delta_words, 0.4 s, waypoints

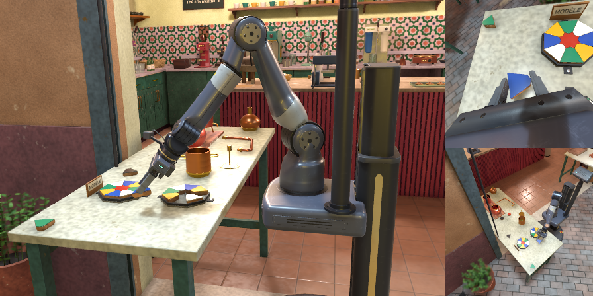R -265 449 1223, -66 75 -1, -6 -4 100, 47. Base. Camera 1337, -1 26 96, 100 3 0

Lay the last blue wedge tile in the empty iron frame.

R right 72 down 9 away 38 tipaway 2 cw 13 tipleft 5 close 4 B500500500
